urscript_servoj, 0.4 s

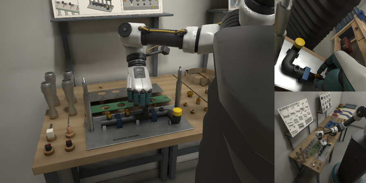R joints 7 33 84 66 -108 -112, 319 -359 55, 1 0 -100, -42 91 0, 5, tips 15 32 125, 16 61 126, 6 44 74, -10 40 66, -21 39 59. Torso joints 462. Base. Camera 162 186 393, 28 -85 -44, -95 -30 -2
servoj([0.1216, 0.5739, 1.4663, 1.1595, -1.8822, -1.9618])
rq_move(242)
set_thumb([0.015, 0.032, 0.125])
set_index([0.016, 0.061, 0.126])
set_middle([0.006, 0.044, 0.074])
set_ring([-0.010, 0.040, 0.066])
set_little([-0.021, 0.039, 0.059])
set_torso([0.462])
set_base([0.000, 0.000, 0.0000])

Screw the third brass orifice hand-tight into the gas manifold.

servoj([-0.2306, 0.7998, 1.7309, 1.3659, -1.1502, -1.1787])
rq_move(255)
set_thumb([0.016, 0.038, 0.123])
set_index([0.016, 0.057, 0.124])
set_middle([0.005, 0.044, 0.074])
set_base([0.000, 0.000, 0.0002])
